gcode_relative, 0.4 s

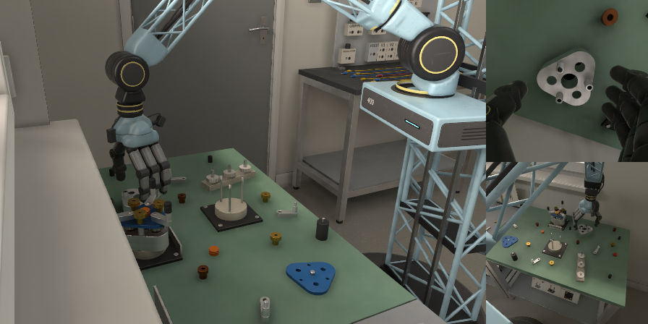R 825 -2 78, 0 0 -100, -59 81 0, 112, tips 0 -69 176, 30 66 178, 0 66 178, -30 66 178. Base. Camera 792 1020 562, -21 -89 -40, -98 22 2

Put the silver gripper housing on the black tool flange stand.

G91 G1 X1.4 Y-1.7 Z-4.9 A0.0 B0.0 C0.0 S112.1
